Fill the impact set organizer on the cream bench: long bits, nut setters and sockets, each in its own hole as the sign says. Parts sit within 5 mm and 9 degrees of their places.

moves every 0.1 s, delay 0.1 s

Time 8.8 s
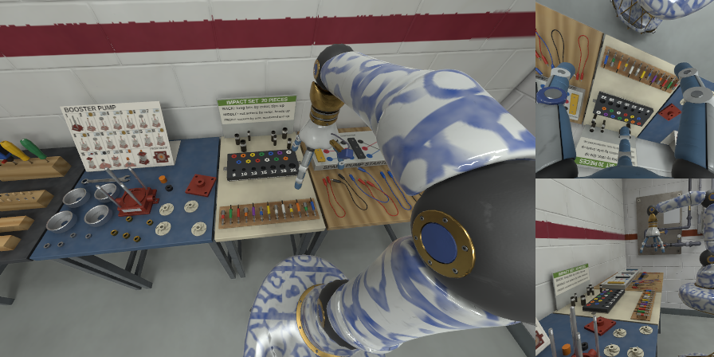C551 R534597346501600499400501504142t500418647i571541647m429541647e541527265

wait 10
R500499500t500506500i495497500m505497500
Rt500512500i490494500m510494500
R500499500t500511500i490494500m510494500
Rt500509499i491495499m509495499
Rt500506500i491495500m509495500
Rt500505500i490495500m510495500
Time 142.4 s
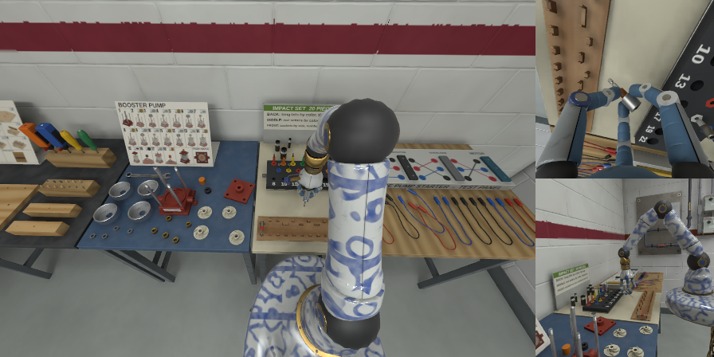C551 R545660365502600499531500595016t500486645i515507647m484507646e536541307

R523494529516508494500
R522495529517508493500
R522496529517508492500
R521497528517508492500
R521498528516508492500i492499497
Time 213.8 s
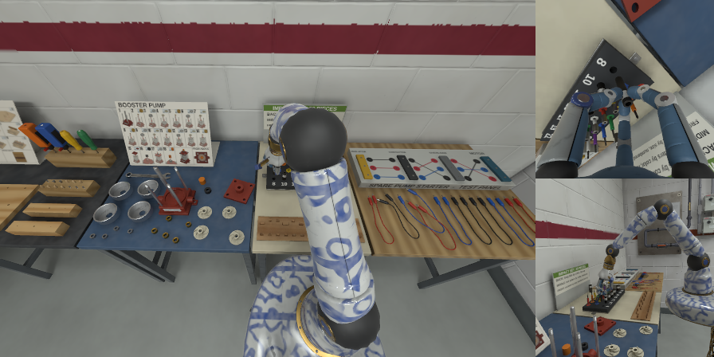C551 R511655393496595531484469594010t500488645i512506646m488506646e519546310

R501504499499500500500
hold
hold
R500500500
R500500500
hold
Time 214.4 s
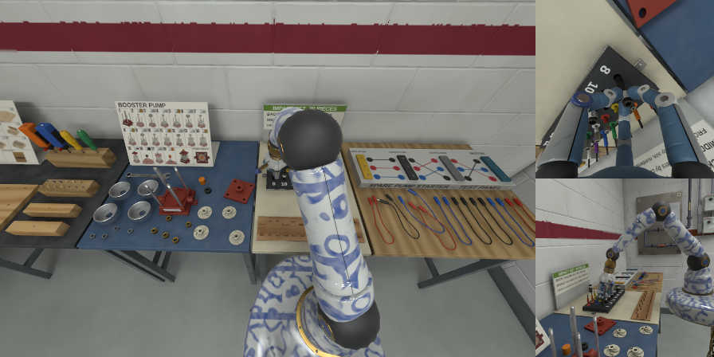C551 R511657393496595529484470594010t500488645i511507646m488506646e519546311

hold
R500502500t500505498i485495492m515496492
R500503500501499499500
R501503500
R500503500
R500504500
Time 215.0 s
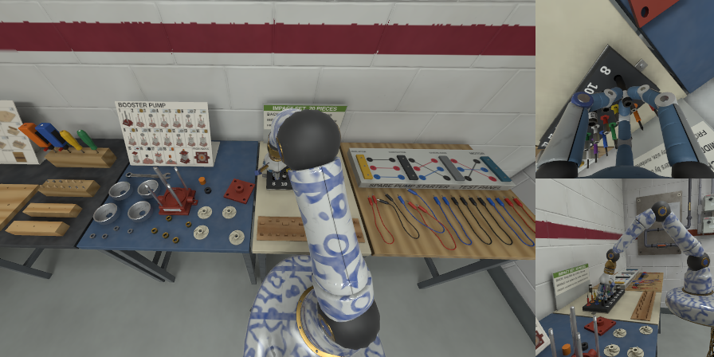C551 R512659393497595530483470594010t500488645i512506646m488506646e519547311

R500504500
R500503500
R500501500
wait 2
Rt500504498
Ri485496492
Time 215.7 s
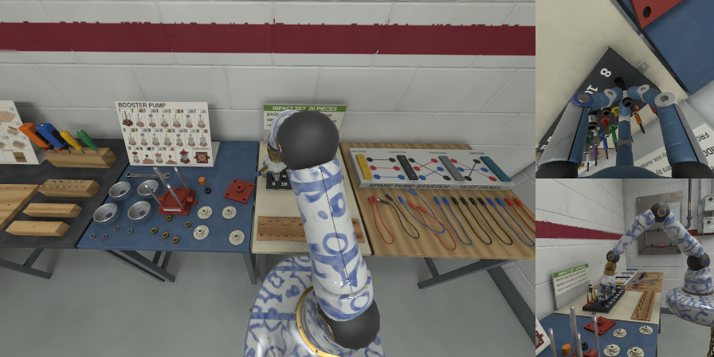C551 R511660393497595530483470594010t500488645i512507646m488506646e518547312

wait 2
R500504500
R500508499
R500509499
R500508500t500503498i488497494m511497494
R501505500t500501499i496499498m504499498
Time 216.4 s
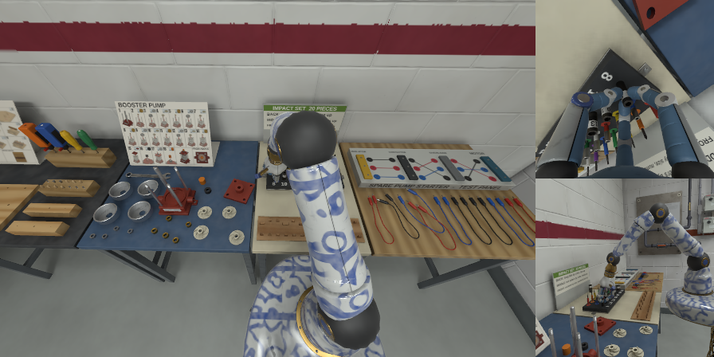C551 R511663393497595530483470594010t500488645i512507646m488506646e518549313

R501502500t500499500i501500500m499500500
R500500500t500499500i501501500m499501500
Rt500498500i501501500m499501500
Rt500498500i501501500m499501500
hold
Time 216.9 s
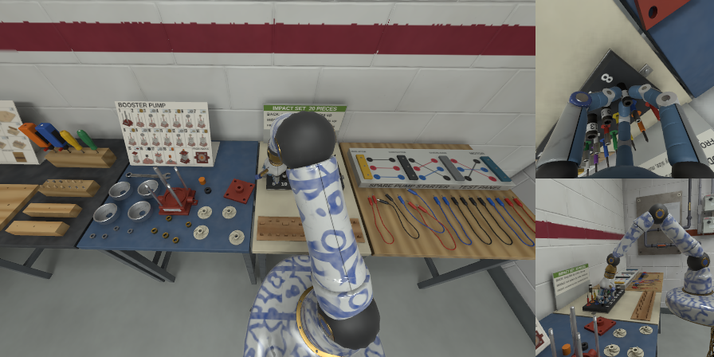C551 R511664393497595530483470594015t500486645i514508646m486507646e518549314

hold
hold
R500487499500501500500
R503474500
R514468508502503500500
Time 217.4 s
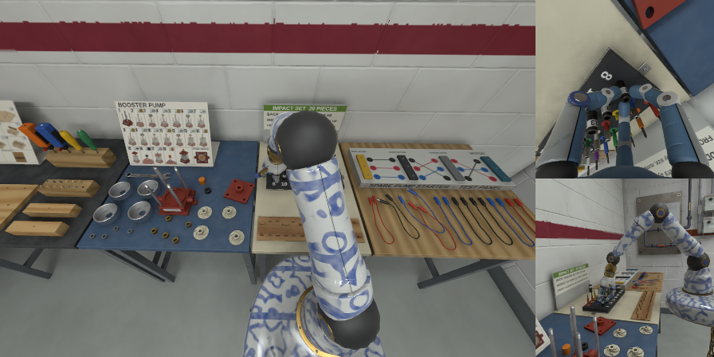C551 R512661393497595530484470594016t500485645i514508646m485508646e518548312

R526469519504505500500t500496501i503502500m497502500
R535475527505506500500t500490501i508505500m492505500
R539481531505505500500t500489501i508505500m492505500
R541487533505506500500
R541490534505506500500e512510516
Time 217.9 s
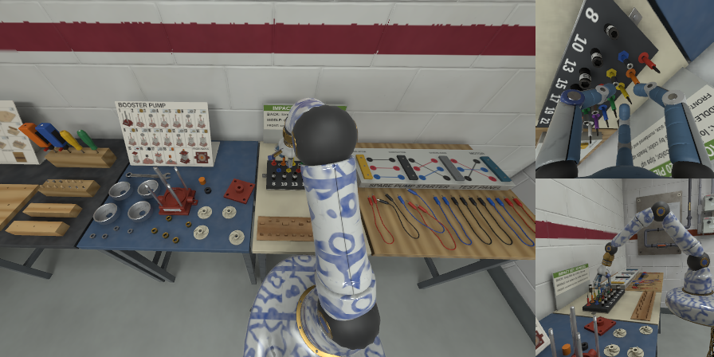C551 R530647407500592538493462592034t500474646i521513646m478512646e526546313

R541492534505506500500i502501500e512512518
R541494534506506500500e515514519
R542497534506506500500e517516520
R542498534506506500500e518518521
R541500535506505500500e519521522
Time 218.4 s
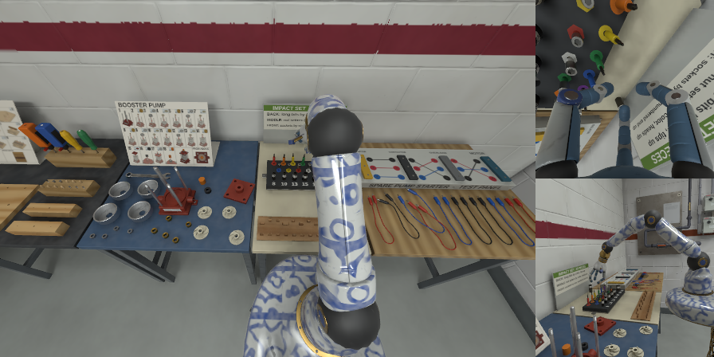C551 R553644426505589546504454589037t500473646i523514646m477513646e534555324

R541502535506505500500
R541505535506506500500
R541508534506506500500
R540513533506506500500
R537517531506506500500
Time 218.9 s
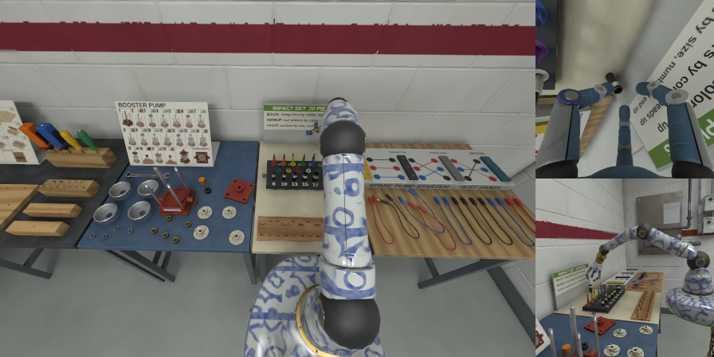C551 R574646443509585552512447584037t500473646i523514646m477513646e544567334

R527521524505505500500
R517522515504503500500
R508514507503502500500
R502505502
hold
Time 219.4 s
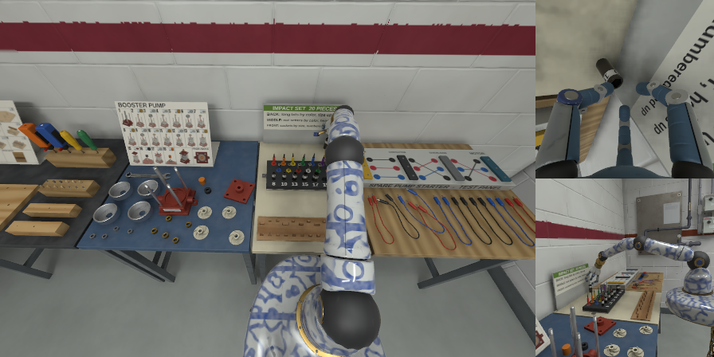C551 R585656452513581557517442579037t500473646i523514646m477513646e551584341

hold
hold
R500508501
R500516501
R500521500
R500521499
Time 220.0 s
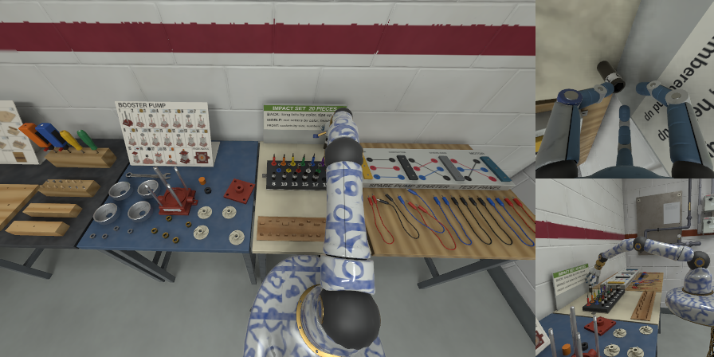C551 R584659452513581557517442579037t500473646i523514646m477513646e552585342

R501517500
R501512500
R500506500
hold
R499500500
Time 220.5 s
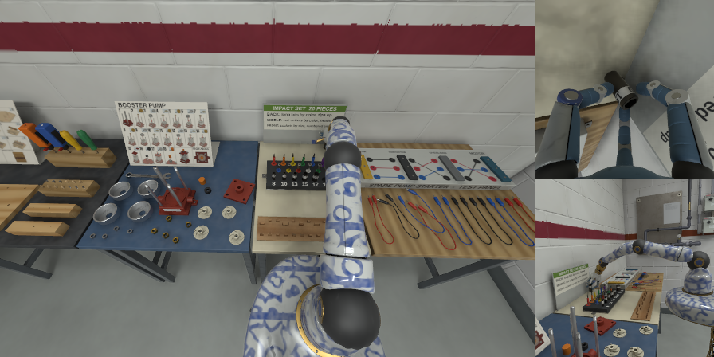C551 R585667452513581557517441579037t500473646i523514646m477513646e552589343

Rt500502500i498499500m502499500
Rt500504500i496498500m504498500
Rt500504500
Rt500502500i496498500m504498500
Rt500498500i496498500m504498500
Rt500498500i496498500m500501500
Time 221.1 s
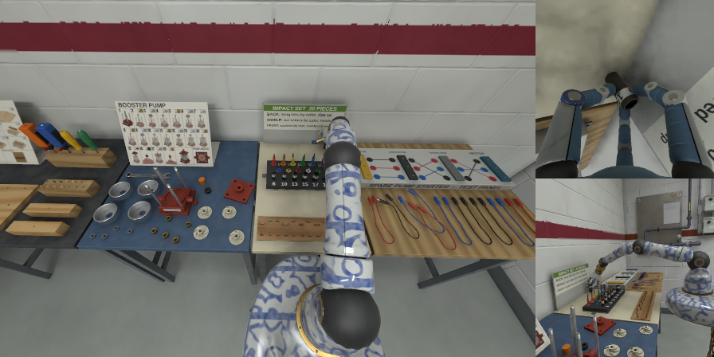C551 R584667452513581557517441579030t500477646i520512646m480511647e552589343

Rt500505499i495497498m506497498
Rt500514495i486492492m515491492
Rt500520491i478487486m524486485
Rt500516493i480489488m522488487
Rt500513494
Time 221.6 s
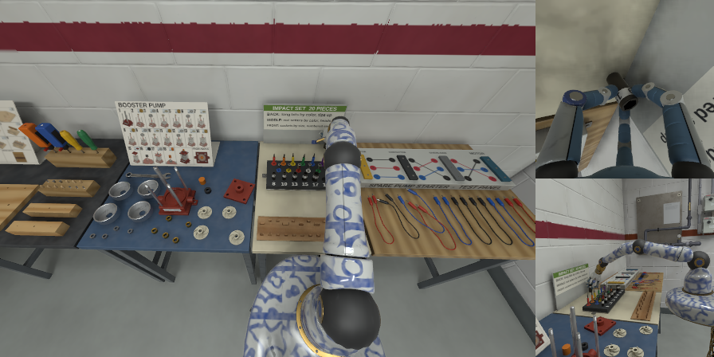C551 R584667452513581557517441579024t500481645i517510645m482510646e552589343

hold
Ri480490488
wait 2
R500489500500498500500
R500477498500496500500
R499463491499492500500t500512494i478491488m523491487
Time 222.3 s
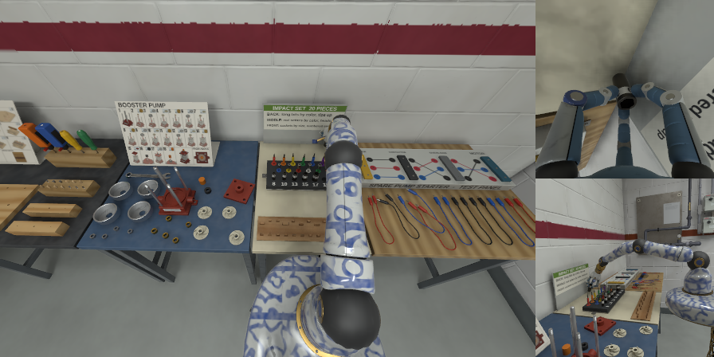C551 R584663451511581557515442580022t500482645i517509645m482509646e553586342

R498455483498487499500t500513494i477491487m524491486
R496453474498485499500t500514493i476491486m525490485
R494457466498484500500
R492464459497484500500m526490485
R492471455497484500500e507458467
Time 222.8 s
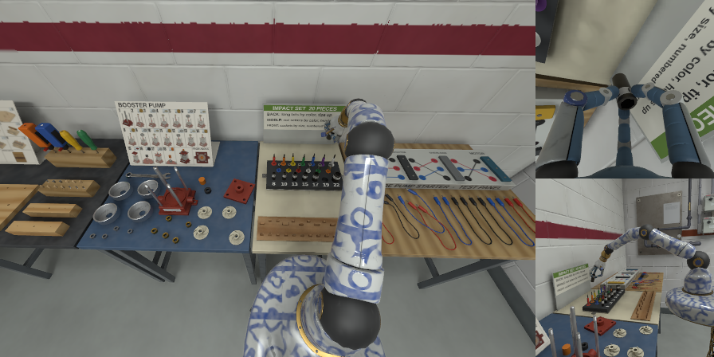C551 R581641437497583556493444583022t500482644i517509645m482509646e558562329

R491479451497483500500
R490486448497483500500
R490496447497484499500
R490505448497484499500t500513494i475491486m526491485
R490516450497483500500
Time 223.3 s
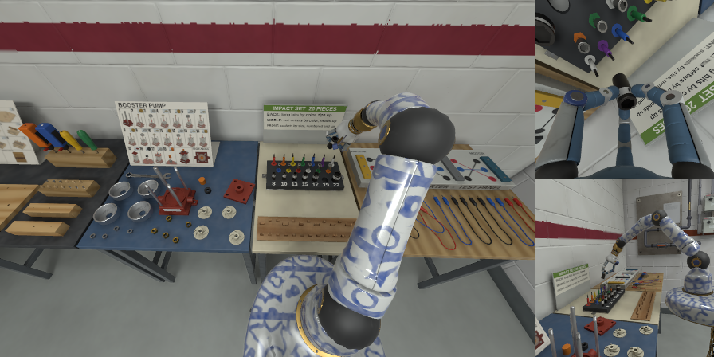C551 R576635412484585550470447580022t500483644i517509645m483509646e561547313

R491525454496483500500
R493535462496484500500
R495541471497484500500
R497538483498488500500t500512494i474491485m526490484
R499530493498492500500
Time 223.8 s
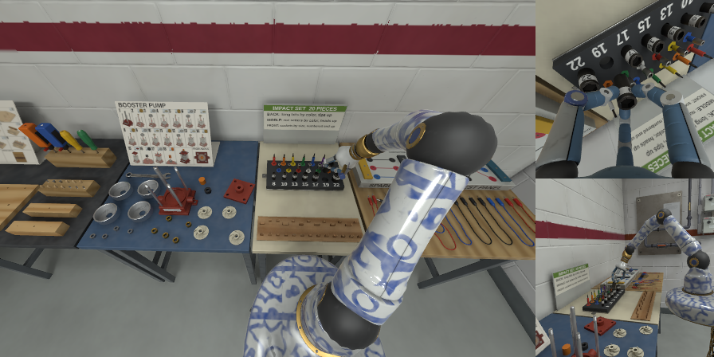C551 R571652392471587539447451570022t500483644i517509645m483510646e569545306

R499517497
hold
R500499499500500500500
hold
Rt500511495i474492485m527490484
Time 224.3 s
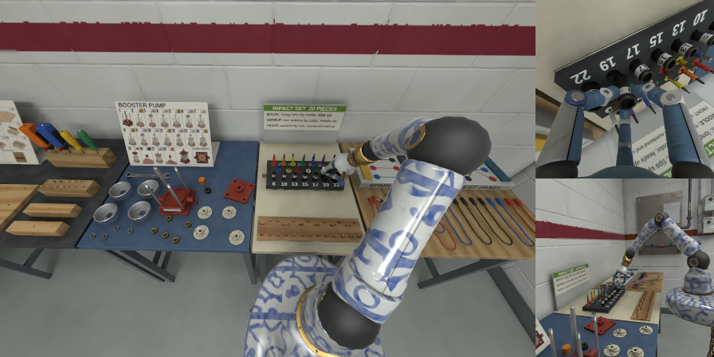C551 R571658391469588537444452567022t500483644i517510645m483510646e572549310

hold
hold
R500497500499498498500
R500495500497495496500
R499495501494492494500
R499495502493489491500
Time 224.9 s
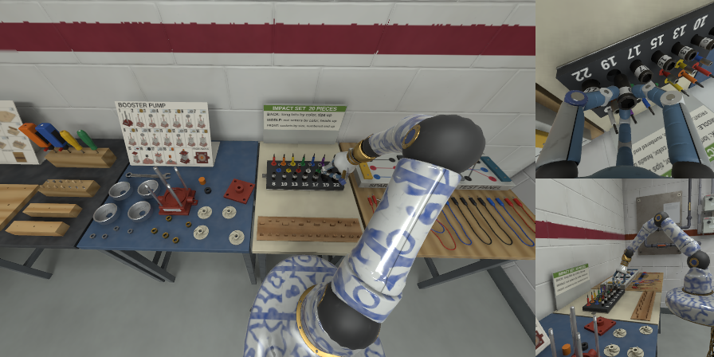C551 R571657391470590532439456566022t500483644i517510645m483510646e571549310

R499495502492488490500
R499495502492488490500
R499500502494491492500t500510496i473492485m528491484
R499505501496494494500
hold
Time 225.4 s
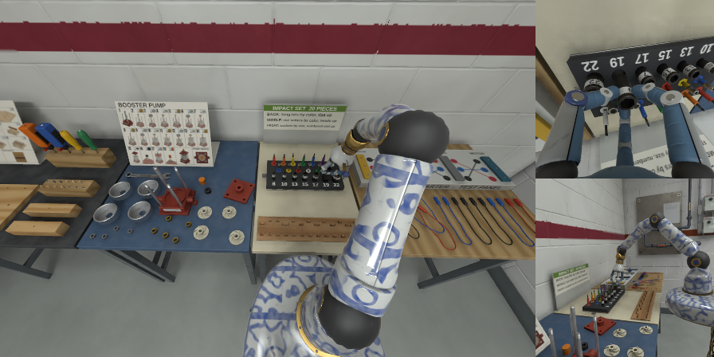C551 R571657391481597515421476557022t500483645i517510645m483510646e563550316

hold
R500499500500500500500
Rt500509495i473493485m527491484
hold
hold
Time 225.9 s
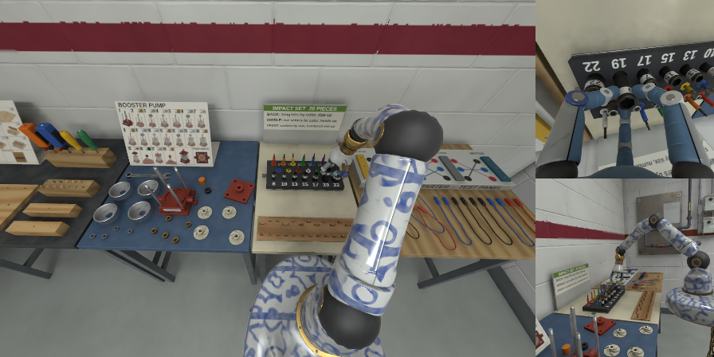C551 R571657391482597514420478556022t500483645i517510645m483510646e562551317

Rm527492484
Ri473493485
Rt500508496
R500501499499500500500
R500503499499500499500i473494485
R500503500
R500502500
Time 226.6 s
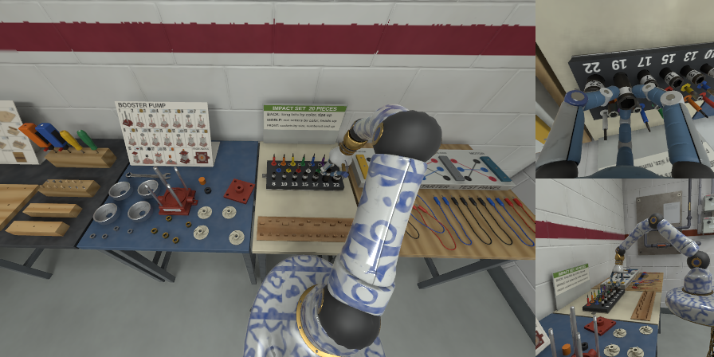C551 R571658391483598513420479556022t500483644i517510645m483511646e562552318

R500503500
R500504499
R500503499t500508497m528492484
R500500500
Rt500507497
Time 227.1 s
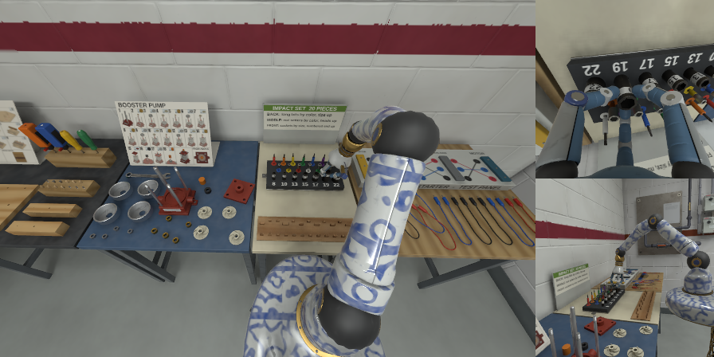C551 R571660391483598513420479556022t500483644i517511645m483511646e562552319

hold
hold
R500503500m528493484
R500508500
R500509500i473494485
R500507499t500505498i481492490m522494489
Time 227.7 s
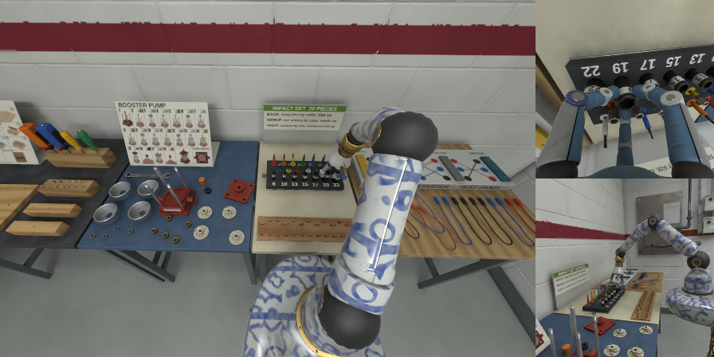C551 R571663391483598513420479556022t500483645i517511645m483511646e562554320

R500505499t500502499i492499497m508498497
Rt500499500i500501500m499500500
R500500500t500499500i500501500m499501500
Rt500498500i501501500m499501500
Rt500497500i501501500m499501500
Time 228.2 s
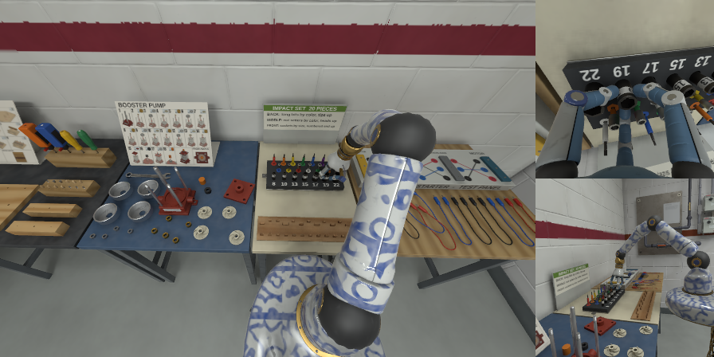C551 R571664391483598513420479556026t500482645i518511646m481512646e563554320

Rt500495500i504502499m497502499
Rt500494501i505502500m496502500
R500499500t500495501
R500490500t500496501i502501501
R500480499500502500500
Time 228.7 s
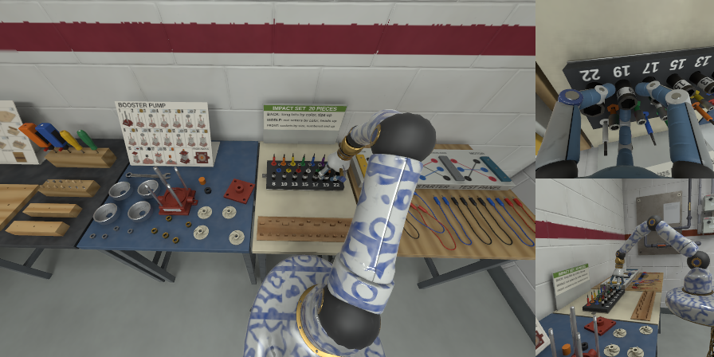C551 R571664391483598513420479556036t500475646i523513646m477514646e563554320

R503479495500508500500
R507482490499514500500
R510486486499517501500
R511488485500517501500t500497500i503501500m497501500
R513490484500518500500t500491500i507504500m492504500
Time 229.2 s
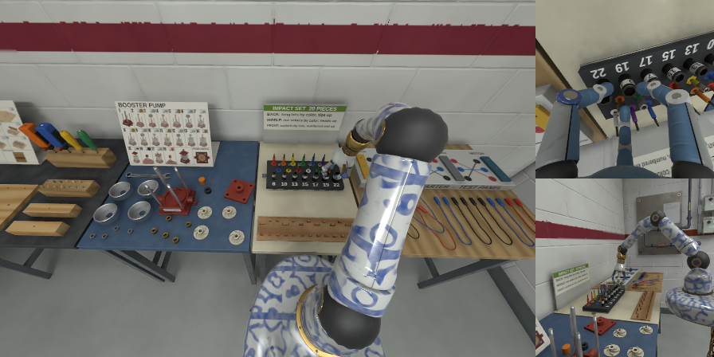C551 R573655388485598515431479569039t500473646i524514646m477514646e560548314

R513491483499518500500t500486500i512507500m488506500
R512492483499518500500t500483500i515509500m485508500
R513492483500517500500t500487500i512507500m488507500
R513492483500517500500
R513492483499518500500
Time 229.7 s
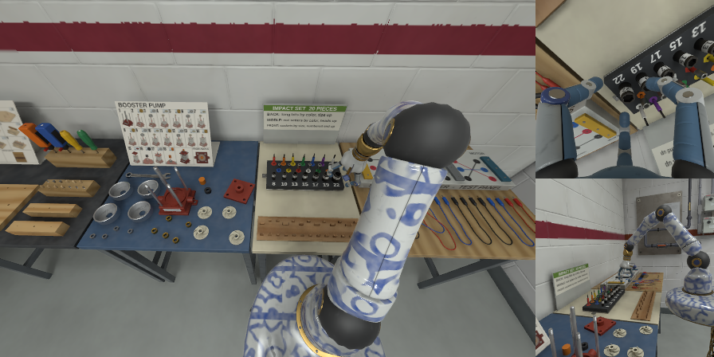C551 R580650379491598519458479588073t500455646i538522647m462522647e558541306

R513493483499518500500
R513493483500518500500
R513493482500518500500
R512493483499518500500
R513494483499517500500
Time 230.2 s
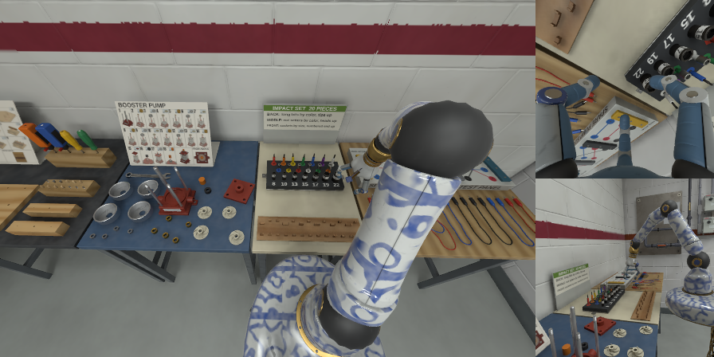C551 R587646369498598521490479597080t500452646i541524646m458524646e555537299

R513494483500517500500
R513493483500518500500
R512494482499518500500
R513494483499517500500
R512494484499517500500
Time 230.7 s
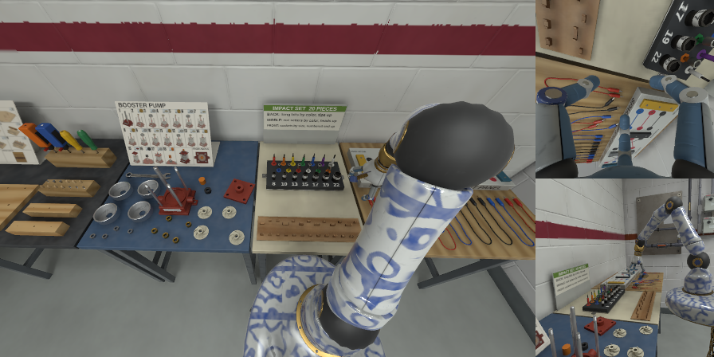C551 R594643360505598520523479595080t500452646i541524646m458524646e553534293

R510495487500514500500
R508496490500510500500
R504498495500506500500
hold
R500500500
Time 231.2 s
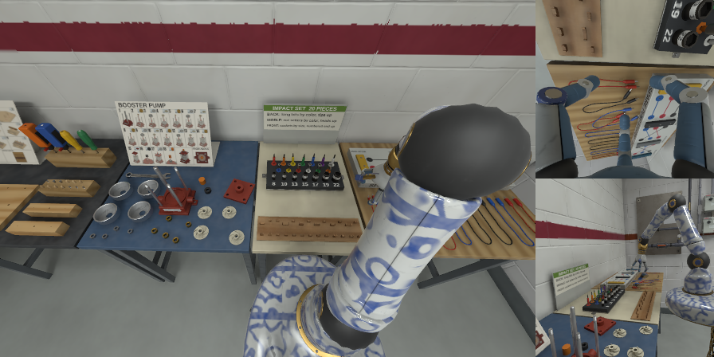C551 R599640353509598519544479587080t500452646i541524646m458524646e552532289

hold
hold
hold
hold
hold
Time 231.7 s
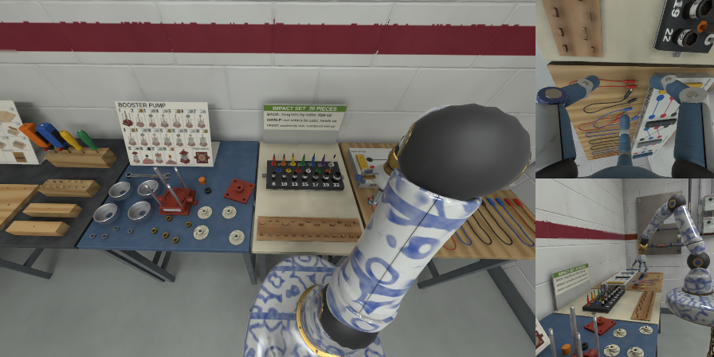C551 R599640353509598518544480587080t500452646i541524646m458524646e552532289

hold
hold
hold
hold
hold
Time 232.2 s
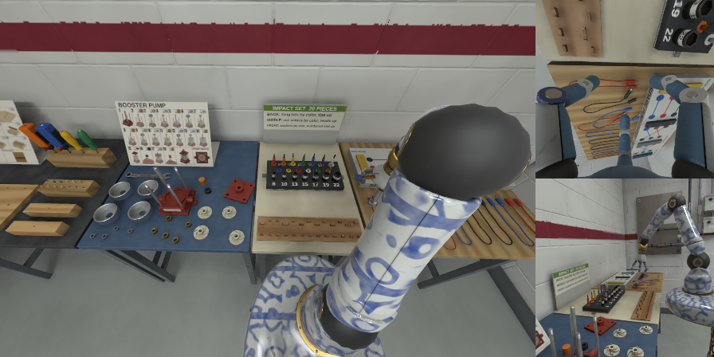C551 R599640353509598518544480587080t500452646i541524646m458524646e552532289

done
